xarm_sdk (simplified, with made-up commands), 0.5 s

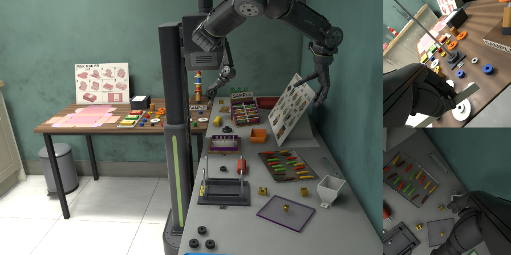R 420 -359 377, -70 -12 -71, 70 13 -71, 81, tips 13 -10 103, 18 89 104, 3 90 105, -11 90 102, -24 88 86. L 31 397 128, -7 0 -100, 99 -10 -7, 0, tips 12 -35 104, 21 -44 106, 5 -45 105, -8 -34 48, -18 -34 43. Base. Camera 178 -1492 716, -13 92 -37, 99 12 -6
right.set_servo_cartesian([420.2, -358.7, 376.7, -135.1, -0.1, 100.1])
right.set_gripper_position(850)
right.move_thumb(12.5, -10.4, 103.3)
right.move_index(17.8, 89.0, 104.3)
right.move_middle(3.3, 89.6, 105.3)
right.move_ring(-10.5, 89.9, 102.2)
right.move_little(-23.7, 87.9, 85.8)
left.set_servo_cartesian([30.9, 397.1, 128.5, -175.8, 0.4, 84.3])
left.set_gripper_position(0)
left.move_thumb(12.2, -35.0, 104.0)
left.move_index(20.8, -43.7, 105.6)
left.move_middle(4.7, -44.7, 105.1)
left.move_ring(-8.2, -34.5, 47.9)
left.move_little(-18.0, -33.7, 43.4)
base.move(0.0, 0.0, 0.0)

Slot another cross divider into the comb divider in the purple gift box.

right.set_servo_cartesian([420.4, -358.6, 376.7, -135.1, -0.1, 100.1])
left.set_servo_cartesian([17.5, 262.8, 128.8, -174.7, 1.8, 86.2])
left.set_gripper_position(5)
left.move_thumb(17.1, -64.9, 86.6)
left.move_index(15.2, -26.3, 96.5)
left.move_middle(4.0, -29.5, 95.9)
left.move_ring(-8.2, -34.6, 47.6)
left.move_little(-17.7, -33.8, 43.4)
base.move(-0.2, 0.0, 0.0)
